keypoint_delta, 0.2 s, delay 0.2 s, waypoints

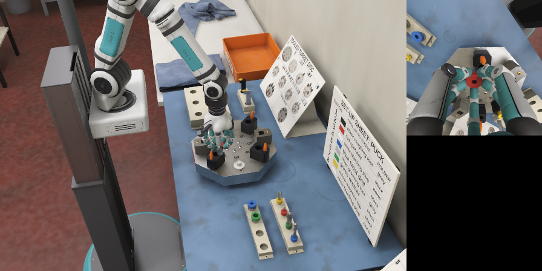R -6 1006 1155, 1 100 -1, 3 1 100, 27, tips 0 -21 146, 20 -6 146, 12 17 146, -13 18 146, -21 -7 146. Base. Camera 1192, -4 64 77, 100 6 0

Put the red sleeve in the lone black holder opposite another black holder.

R485508515500501516500500486t500510495i484504492m492489493r508488493l514504493 B500500500
